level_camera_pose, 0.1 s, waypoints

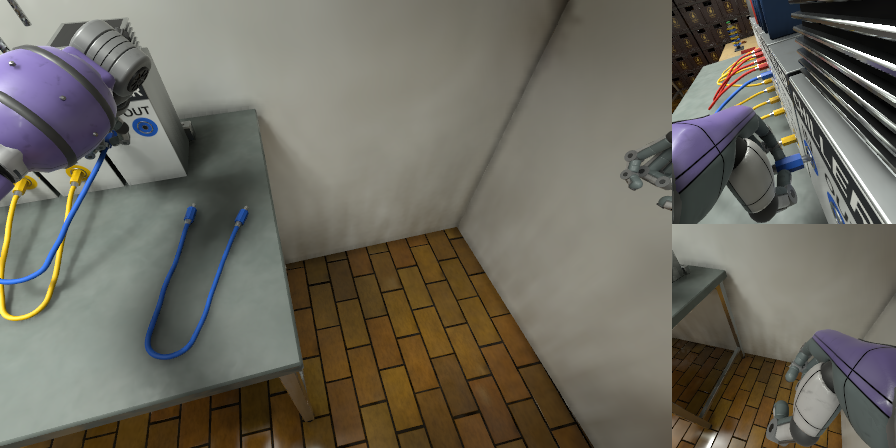R 403 309 282, -42 87 -26, -17 20 96, 16, tips 17 25 107, 17 68 108, 6 43 74, -10 40 66. L -417 376 473, -9 94 31, 96 0 29, 3, tips 17 -34 106, 19 -58 109, 7 -45 62, -10 -44 56. Base. Head 0 52. Camera 501, 0 79 62, 100 0 0
R601577321458587474483520596016t500500500i500500500m500500500r500500500 L396594368491594531596500529003t500500500i500500500m500500500r500500500 B500500500 E500500

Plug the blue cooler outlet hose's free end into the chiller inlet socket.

R601577321458587474483520596015t499501500r500501500 L396594369490595530596500530000t504475483i506527479m500501501r500501500 E501500
